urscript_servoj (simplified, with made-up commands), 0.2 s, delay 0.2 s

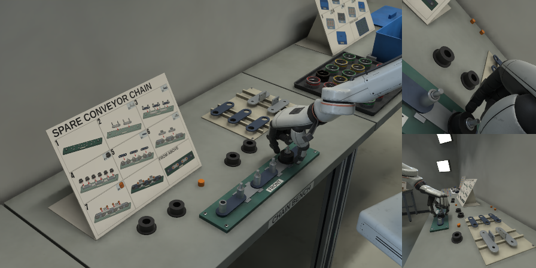R joints -50 -11 136 -64 44 57, 420 263 45, 10 -18 -98, 96 27 4, 31, tips 21 30 176, 22 103 178, 9 61 105, -14 58 92, -30 56 84. Torso joints 414. Base. Camera -556 1233 968, 70 -47 -54, -54 -84 3
servoj([-0.8705, -0.1978, 2.3687, -1.1165, 0.7750, 0.9921])
rq_move(197)
set_thumb([0.021, 0.030, 0.176])
set_index([0.022, 0.103, 0.178])
set_middle([0.009, 0.061, 0.105])
set_ring([-0.014, 0.058, 0.092])
set_little([-0.030, 0.056, 0.084])
set_torso([0.414])
set_base([0.000, 0.000, 0.0000])

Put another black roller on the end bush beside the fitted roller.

servoj([-0.7980, -0.2633, 2.3201, -1.0017, 0.8088, 0.7774])
rq_move(192)
set_thumb([0.022, 0.028, 0.176])
set_index([0.022, 0.105, 0.178])
set_middle([0.009, 0.062, 0.104])
set_ring([-0.014, 0.057, 0.094])
